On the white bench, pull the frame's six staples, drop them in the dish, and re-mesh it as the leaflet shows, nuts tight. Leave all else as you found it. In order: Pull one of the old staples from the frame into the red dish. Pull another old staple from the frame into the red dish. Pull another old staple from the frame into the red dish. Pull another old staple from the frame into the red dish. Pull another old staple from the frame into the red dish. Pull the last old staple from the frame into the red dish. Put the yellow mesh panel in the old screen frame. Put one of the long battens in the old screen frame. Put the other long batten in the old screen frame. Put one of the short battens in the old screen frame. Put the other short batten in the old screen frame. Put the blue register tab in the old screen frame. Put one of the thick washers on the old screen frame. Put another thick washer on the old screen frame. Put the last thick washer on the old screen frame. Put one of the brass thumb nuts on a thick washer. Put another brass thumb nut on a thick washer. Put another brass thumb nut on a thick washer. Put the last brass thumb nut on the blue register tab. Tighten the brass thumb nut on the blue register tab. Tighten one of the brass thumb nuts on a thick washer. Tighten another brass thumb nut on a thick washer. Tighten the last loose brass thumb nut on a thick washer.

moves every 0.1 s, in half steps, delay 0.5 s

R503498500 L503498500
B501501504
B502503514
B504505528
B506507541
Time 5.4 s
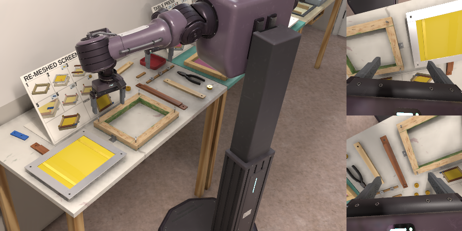C537 R500729643500600500420500440110e583702621 L453738569500600500420500440110e455640502

B508510553
B509512562
B510513568
L504498499 B510514571
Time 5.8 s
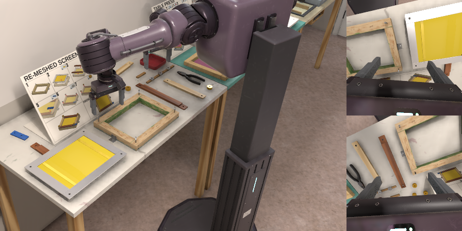C537 R495729640500600500423500437110e579702622 L451737565500600500423500437110e457640496

B510514572
B510513570
B509512565
B508511557
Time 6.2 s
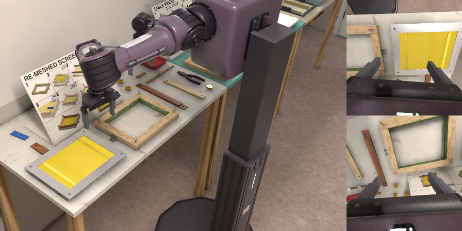C537 R475729623500600500436500423110e561702621 L446738541501600500436500423110e464640476

B507509547
B505507536
B503504523
hold
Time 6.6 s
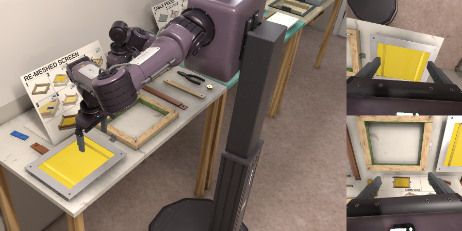C537 R456729600500600500454500411110e541702617 L446738514500600500454500411110e478640454

hold
hold
hold
hold
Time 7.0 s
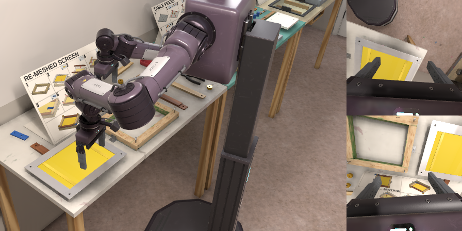C537 R449729586500600500464501407110e531702613 L448738499500600500464500407110e487640443

hold
hold
hold
hold
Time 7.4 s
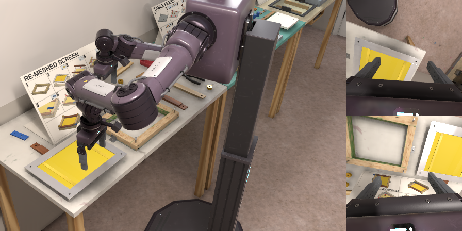C537 R449729587500600500464500407110e531702613 L449737500500600500464500407110e487640443

hold
L503498503
L503500506501504499500
L503500511503508500500
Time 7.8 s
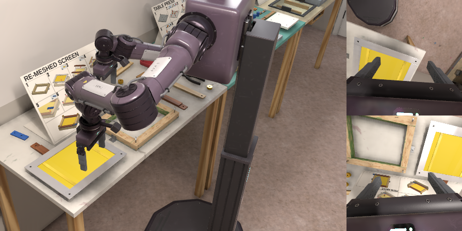C537 R449729586500600500464500407110e531702612 L448738499500600500464500407110e487640443

L502498518506512500500
L503498525507518499500
L503500531507522499500e489516509
L503500537507526499500e483510509
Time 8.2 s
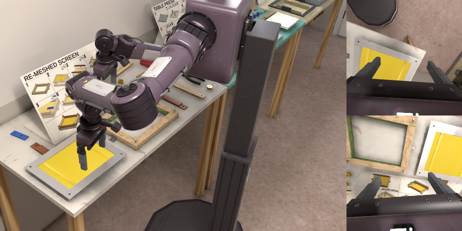C537 R449729586500600500464500407110e531702612 L449738500501600501463501407110e487641443

L500496542510530498500
L501496545511534500500
L502496549511538500500e478516517
R503498500 L501492554510542501500e472510517
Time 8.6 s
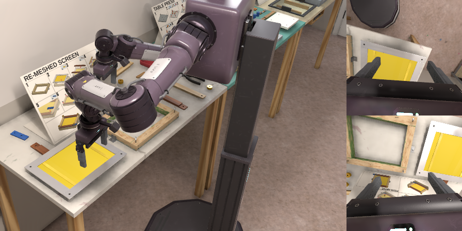C537 R449729586500600500464500407110e531702612 L449738505502600505451506413110e486643444

L499488555511546503500e471506519
L501488554511548503500e469506523
L496486552510550504500e465500524
L498484551510554507500e465500527
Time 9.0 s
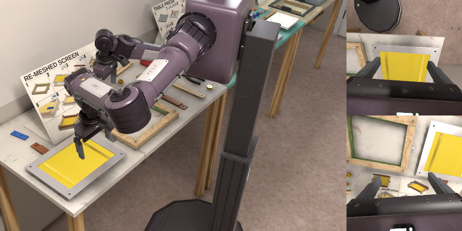C537 R449729586500600500464500407110e531702612 L448738515505599512430513429110e482646447

L495480548509556508500e465494527
L495478542506556508500e462486530
L491478535504556510500e464478529
L490478530502554510500e464476532
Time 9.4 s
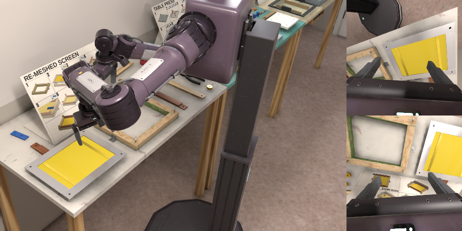C537 R449729586500600500464500407110e531702612 L447735527509598518409515461110e474647452

L488476521500554511500e466472532
L485474516500552511500e472462526
L482474510497548511500e473460527
L482474504494546511500e476460527
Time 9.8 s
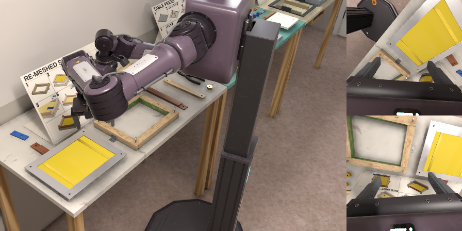C537 R449729586500600500464500407110e531702612 L445731536511598519401510504110e467644458

L482476499493542510500e480460526
L479476493493538510500e485458524
L479476490493536510500e489460520
L482476490493532507500e490464521
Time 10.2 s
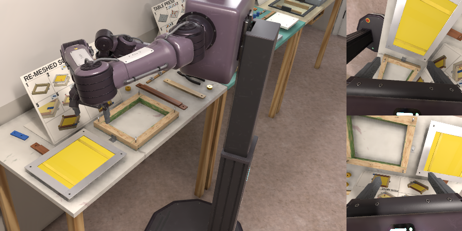C537 R449729586500600500464500407110e531702612 L441726539509599514410502543110e460636464

L483478489493526507500e493468518
L483478489493522507500e496470513
L486482492493516504500e495474514
L490486493494512503500e496484510
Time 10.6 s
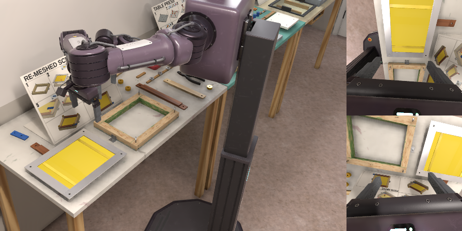C537 R449729586500600500464500407110e531702612 L436721538505600507427498569110e457627468

L494490494497510503500e499488507
L497494497
L501496499
hold
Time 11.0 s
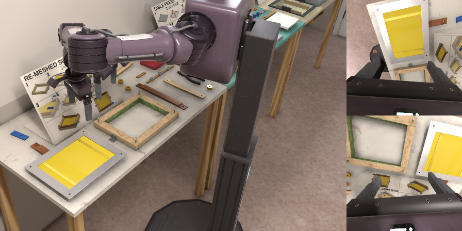C537 R449729586500600500464500407110e531702612 L432716536501600502440500580110e457620471

hold
hold
hold
hold
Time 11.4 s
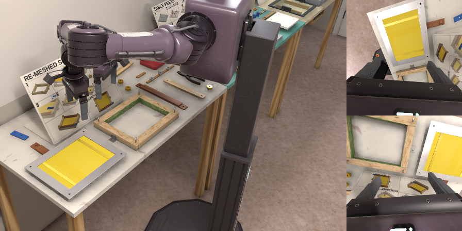C537 R449729586500600500464500407110e531702612 L430715534500600500444500583110e457618471

L506498503
hold
hold
L504498501
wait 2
R497498509501500504500
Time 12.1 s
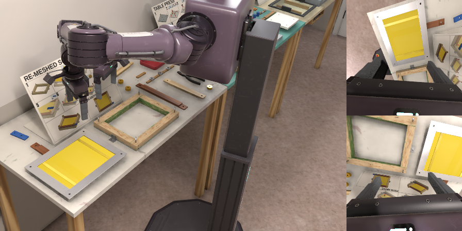C537 R449729586500600500464500407110e531702612 L431715535500600500444500583110e457618471

R493498518503500511500
R490496527504500516500
R492496537506500517500
R494496550506500517500
R498496559507500515500
R505496569507500515500
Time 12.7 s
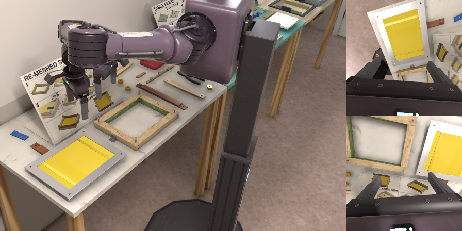C537 R448729587498600501464500407110e531702614 L431715535500600500444500583110e457618471

R509496576506500514500
R514496580503500511500
R518494579503500508500
R519496569504500507500
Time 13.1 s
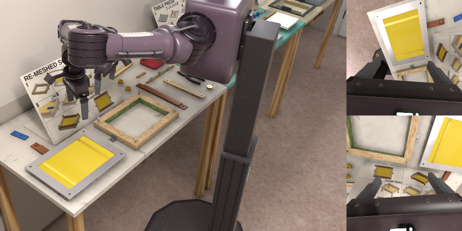C537 R446728597486599505464500407110e536704621 L431715535500600500444500583110e457618471

R515498556503500506500
R512498534
R506498511
hold
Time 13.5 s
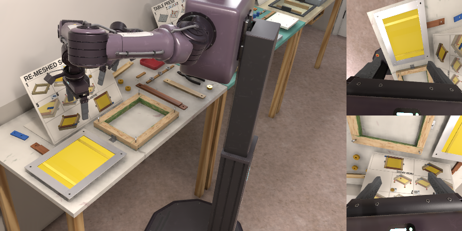C537 R448727613476597509464500407110e545706626 L431715535500600500444500583110e457618471

hold
hold
hold
R504498501
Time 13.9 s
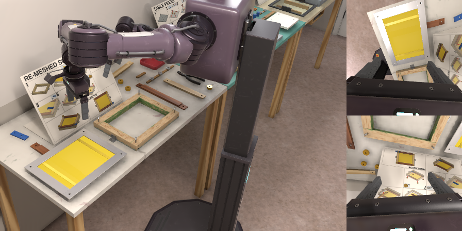C537 R450727623473596510465500406110e549706627 L431715535500600500444500583110e457618471

R506498503
hold
hold
R503498500
hold
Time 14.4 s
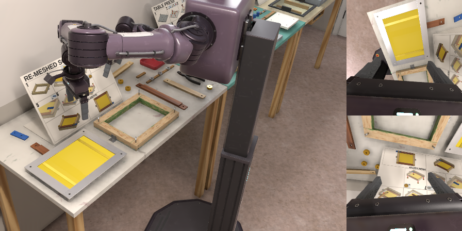C537 R450727623473596510464500407110e549706627 L431715535500600500444500583110e457618471

R501498501501500501500
R496492504504496504500
R482480510510490513500
R466466515517482520500
R454450516526474525500
R445436513533468532500
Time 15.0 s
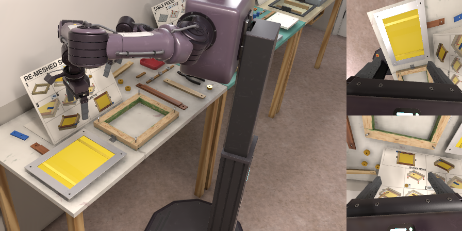C537 R450727623473596511464500407110e549706628 L431715535500600500444500583110e457618471

R441428506537460536500
R442422496541452538500
R450420482544446538500
R463426469544440535500e493446585
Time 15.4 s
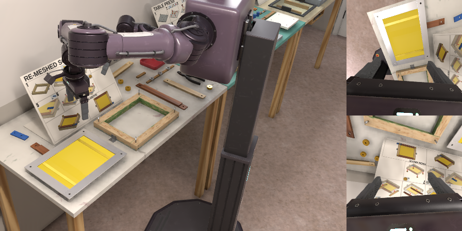C537 R444721625461591517474507404110e548704635 L431715535500600500444500583110e457618471

R478440459544436529500e497438586
R498458456544436524500e504432582
R516480457541436515500e512428576
R534500463537438508500e519422569
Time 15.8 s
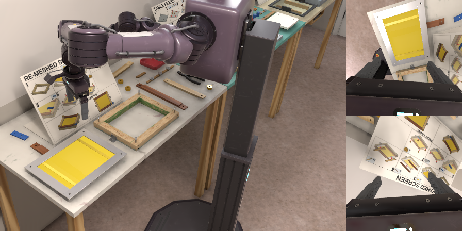C537 R431705626432570524501533406110e545696653 L431715535500600500444500583110e457618471

R549518473533442501500e526422562
R561532484528448494500e529424553 L503498500
R569538495523454491500e533426543
R569536503517460488500e534434534
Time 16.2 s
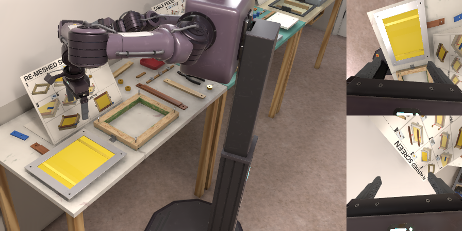C537 R427694617413548506531565431110e545681672 L431715535500600500444500583110e457618471

R567534509514468486500e531448522
R560530511510476487500e527458515
R547522509507482490500e520468511
R533514507504488493500e513478507
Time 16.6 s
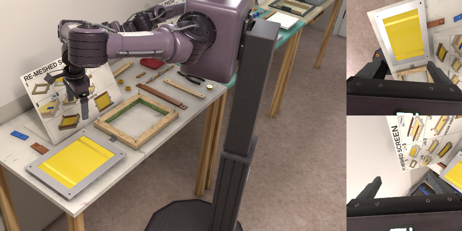C537 R438699612416550481554578467110e552663684 L431715535500600500444500583110e457618471

R518506504501494496500
R510502501500498497500
hold
hold
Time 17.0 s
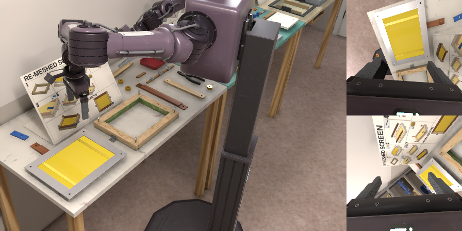C537 R451706614426560469566574487110e559653688 L431715535500600500444500583110e457618471

hold
hold
R501498499
R500498497
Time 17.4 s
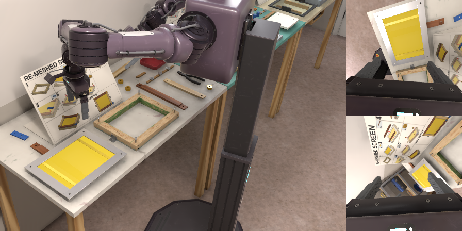C537 R455708615430563466569572491110e561652688 L431715535500600500444500583110e457618471

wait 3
R503498497500498500500
R503498491500496500500
R501498482500492500500
R500496469501486499500e470502499
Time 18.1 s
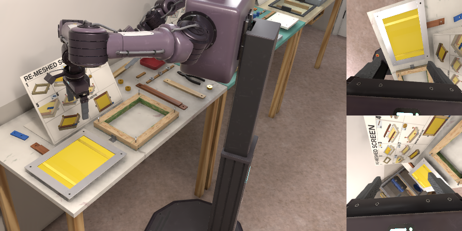C537 R454707615430563467569572491110e560652688 L431715535500600500444500583110e457618471

R501494456501480496500e458496500
R504494448501474496500e452496498
R508496443504470496500e446494495
R512496442508468494500e436486494
R519498443511464491500e429480490
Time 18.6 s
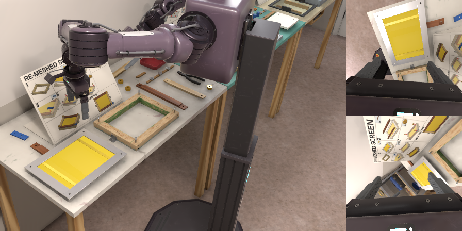C537 R454707611432563462570572496110e557652688 L431715535500600500444500583110e457618471

R523500450514462489500e426470487
R528504460518462487500e423456484
R531506474524462487500e425448480
R531508491528464486500e428440474
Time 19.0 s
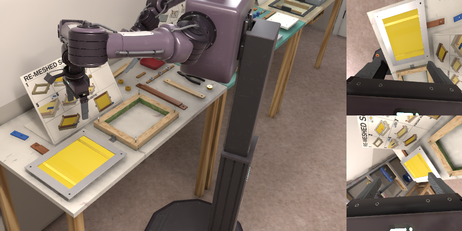C537 R455706598445567451571569514110e545650687 L431715535500600500444500583110e457618471

R530506510532468484500e433432471
R527504527535472484500e440428464
R523500539535478484500e450426462
R519494549537484485500e459428462
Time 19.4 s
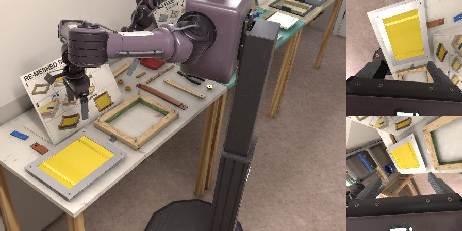C537 R461707590467579448569558544110e530641684 L431715535500600500444500583110e457618471

R515490556537488488500e467432462
R511486558534492488500e474438464
R509482554530496490500e481448468
R506482545524498493500e485456469
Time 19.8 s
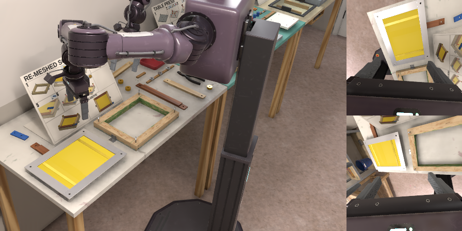C537 R466708595487593465562535570110e517625677 L431715535500600500444500583110e457618471

R505484535518498496500e490466476
R505488524513500498500e494478483
R504494513507500499500
hold
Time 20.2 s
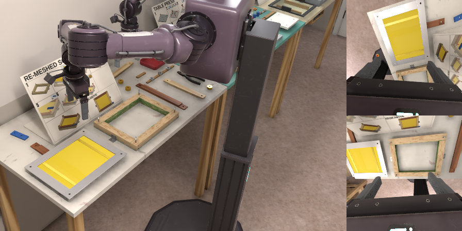C537 R468706607497599490559510580110e512612670 L431715535500600500444500583110e457618471

R501498501
hold
hold
R503502500 L504502501
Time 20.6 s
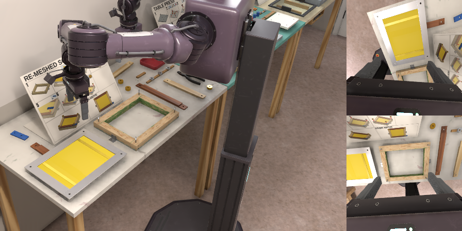C537 R468703612500600500559500581110e511606666 L431715535500600500444500583110e457618471

R503514500e497516500 L504512501e496514507
R504530501e499532499 L503528500e496530507
R504542501e499544499 L503542500e496542507
R501550501e496550499 L501550501e496546507
R501550501e496550499 L501550501e494548506
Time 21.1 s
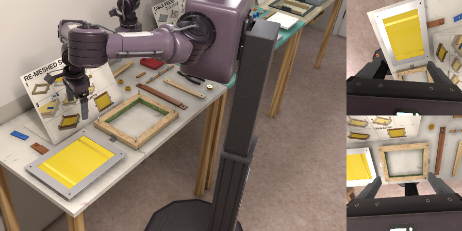C537 R468703612500600500559500581110e511606666 L431715535500600500444500583110e457618471

R503544500e496546499 L503542500e496544504
R504536499e499540499 L503534500e497538506
R506538500e499540499 L504536501e497540506
R504538501e499542499 L504538501e497542506
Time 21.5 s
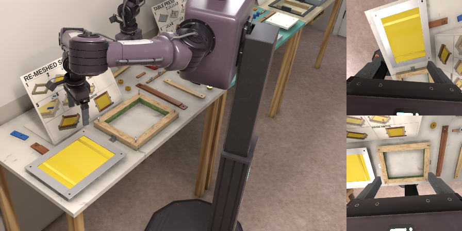C537 R468713612500600500559500581110e511615666 L431725535500600500444500583110e457627471

R501530501e501538499 L503530500e499538504
R501514501e501522499 L503514500e499524504
hold
hold
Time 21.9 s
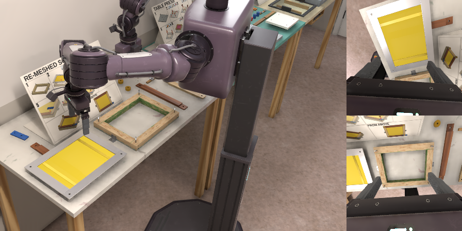C537 R468722612500600500559500581110e510624666 L431734535500600500444500583110e457636471

hold
hold
R501500501500500500460 L501500501
R503500500500500500460
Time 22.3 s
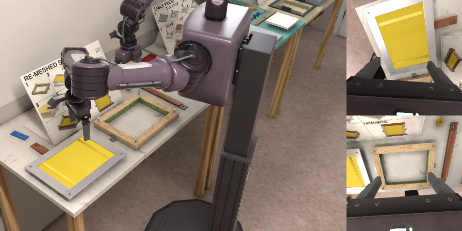C537 R468726612500600500559500581110e511629666 L431738535500600500444500583110e457641471

R503500500500500500460
hold
R504498501500500500460
R504498501500500500460
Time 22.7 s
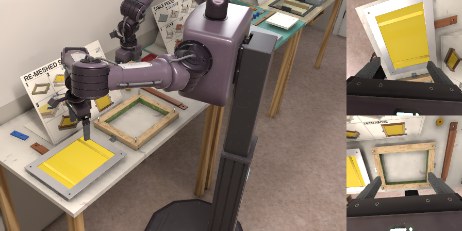C537 R468726612500600500559500581110e511629666 L431738535500600500444500583110e457641471

R501500501500500500460
R501500501500500500460
R503500500500500500460
R504498501499500501469
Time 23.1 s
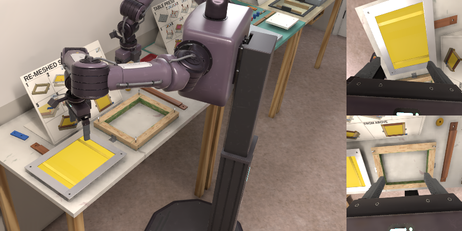C537 R468726612500600500559500581078e511629666 L431738535500600500444500583110e457641471

hold
hold
R503500500
hold
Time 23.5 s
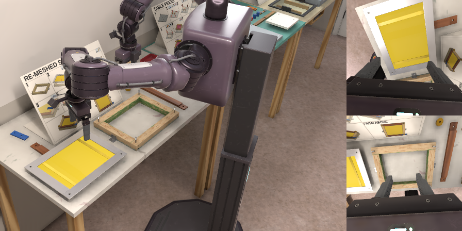C537 R468726612500600500559500581040e511629666 L431738535500600500444500583110e457641471

hold
R520520483500502500540 L487508482
R538544464500502500540 L471518464499502501500
R549560450500500500540 L468522458
R555568444500500500540 L473518462500502500500
R559572443500500500540 L486510478
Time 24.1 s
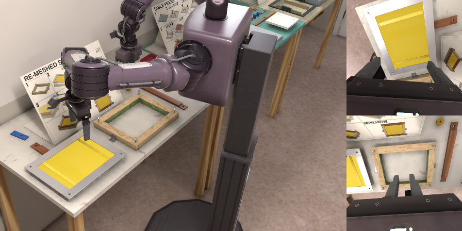C537 R468726612500600500559500581024e511629667 L431738535500600500444500583110e457641471

R560572441500500500540e454546455 L497502494
R560570444500500500540
R559568446499502501540
R549556453499502501540
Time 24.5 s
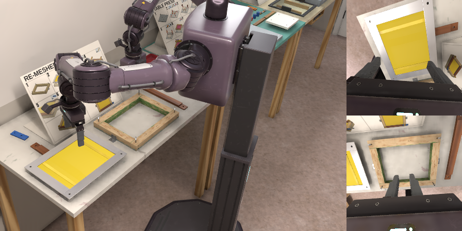C537 R476737604500600500559500581038e504637663 L425742527500600500445500583110e459644468

R536542466500500500540
R520522483500500500528
hold
hold
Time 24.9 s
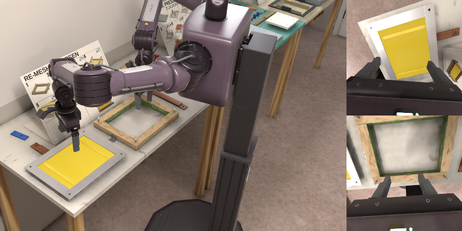C537 R489753591500600500560500580064e495648652 L423743526500600500445500584110e459644468

hold
hold
hold
R500520503500494500500
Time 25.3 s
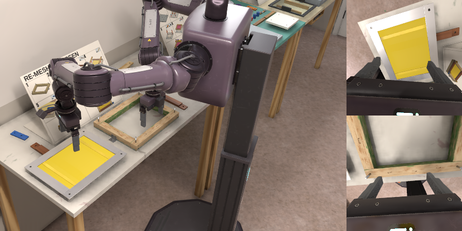C537 R495761584500600500560500580110e491654647 L423743526500600500445500584110e459644468

R497540506503490500500
R497544506503490500500
R497540503501490499500
R499534504
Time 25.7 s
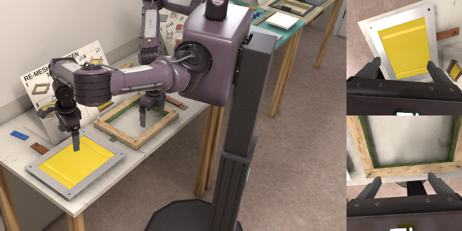C537 R495761584500600500560500580110e492654647 L423743526500600500445500584110e459644468

R503526503
R507514510503500500500e497502494
R513506518506500497500
R517504528508500494500
